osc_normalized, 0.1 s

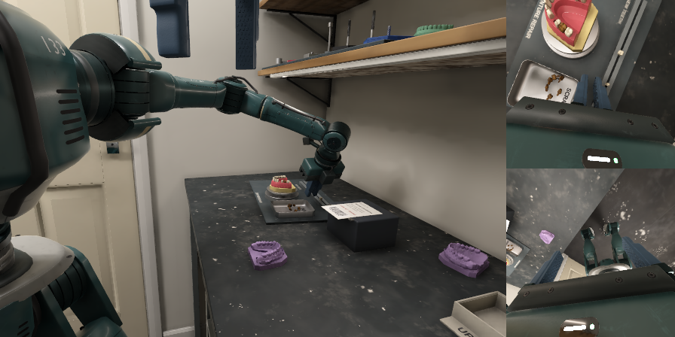R 350 46 374, 0 0 -100, 0 -100 0, 110. L 325 653 51, -33 37 -87, 75 66 0, 12. Base. Camera 482 -192 340, -37 90 -25, 92 38 1

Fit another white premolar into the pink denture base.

[0.000, 0.000, 0.000, 0.000, 0.000, 0.000, -1.00, 0.037, 0.052, -0.004, 0.019, 0.016, -0.077, 0.78, 0.000, 0.000, 0.000]
